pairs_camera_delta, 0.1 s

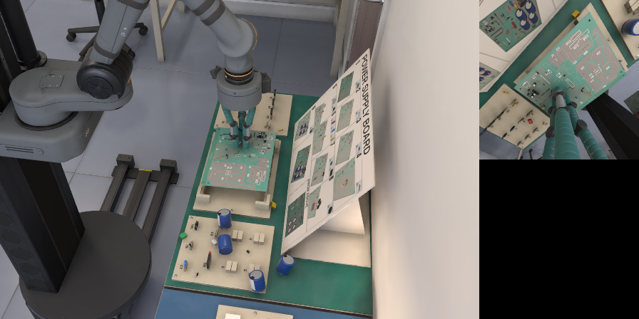R 5 -44 1290, 3 70 71, -16 71 -69, 12. Base. Camera 1775, 0 -68 -73

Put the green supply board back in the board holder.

position x=+0 y=+11 z=-4 rotation rx=-0.4 ry=+0.0 rz=+0.0 grip=-4 | base forward=+0 left=+0 turn_left=+0.0
